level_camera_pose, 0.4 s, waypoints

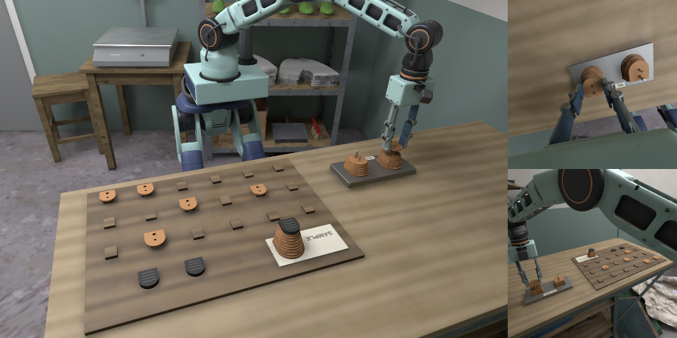R 402 495 883, 1 100 1, -94 1 -33, 42. Base. Camera 1407, 1 56 83, 100 -2 0
R601624471501600501406501467042 B500500500

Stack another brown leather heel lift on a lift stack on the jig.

R601627471501600501406501467034
